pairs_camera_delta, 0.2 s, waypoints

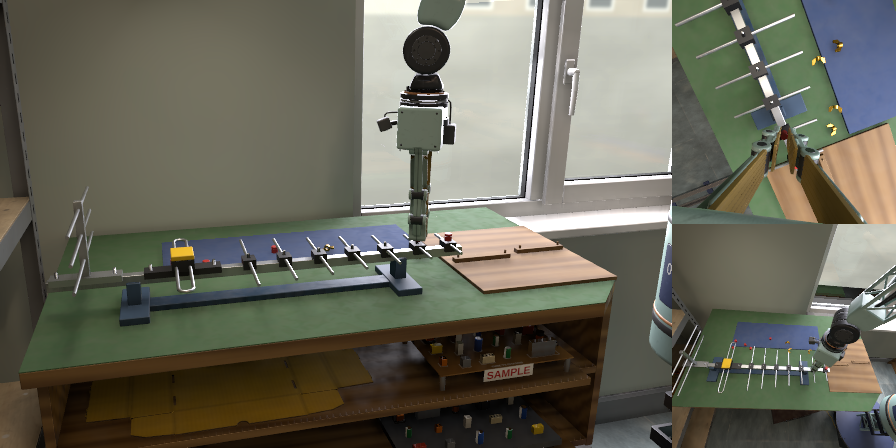R 162 7 1279, -1 96 29, 25 -28 93, 14. Base. Camera 1293, 0 -96 -29

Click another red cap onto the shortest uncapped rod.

position x=+0 y=+11 z=+3 rotation rx=+0.0 ry=+0.0 rz=-0.1 grip=-14 | base forward=+0 left=+0 turn_left=+0.0
